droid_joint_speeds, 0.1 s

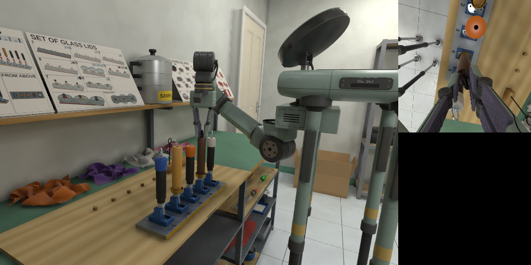R joints 20 112 -50 114 -50 113 7, 453 228 259, 0 0 -100, 97 23 0, 15. Torso joints 619. Base. Camera 51 986 427, 47 -86 -19, -87 -48 3

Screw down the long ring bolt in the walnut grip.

[0.01, -0.07, -0.07, 0.09, -0.06, -0.06, 0.00, 0.88, 0.000, 0.000, 0.000, 0.00]
